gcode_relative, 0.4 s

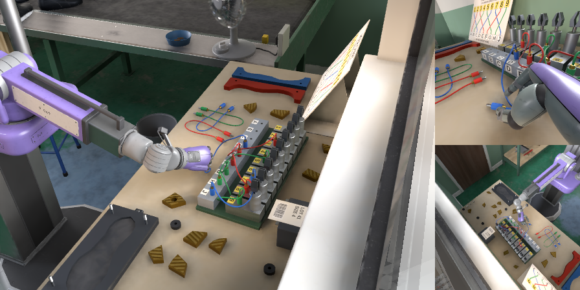R 643 131 37, -28 65 -71, 89 45 6, 9, tips 15 28 122, 15 68 123, 6 37 86, -9 31 78, -18 32 70. Base. Camera 1186 -884 962, -34 72 -61, 92 40 -4

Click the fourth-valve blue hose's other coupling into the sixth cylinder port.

G91 G1 X-6.5 Y13.9 Z-21.5 A0.1 B-0.2 C0.2 S0.0
M100 (thumb) 0.4 5.0 -1.4
M100 (index) 0.7 -5.0 -0.6
M100 (little) 0.5 -0.2 -0.9
